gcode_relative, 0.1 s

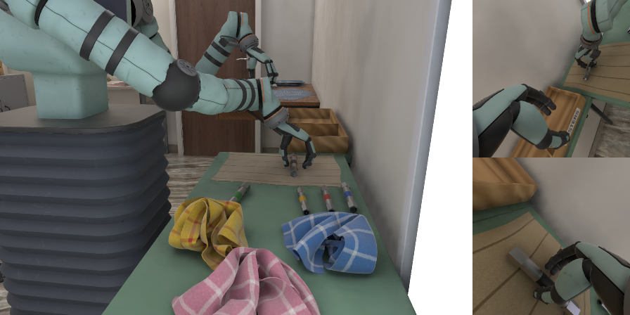R 505 102 15, -1 1 -100, 100 -1 -1, 31, tips 13 17 105, 18 61 106, 3 61 105. L 394 347 193, 0 0 -100, -90 43 0, 39, tips 13 -13 104, 18 -66 105, 4 -65 105. Base. Camera 482 -786 297, -14 95 -29, 99 14 -1

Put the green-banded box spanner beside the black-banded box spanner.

T1 G91 G1 X-0.4 Y-0.1 Z2.1
T2 G91 G1 X0.0 Y0.0 Z0.0 A0.0 B0.0 C0.0 S39.3
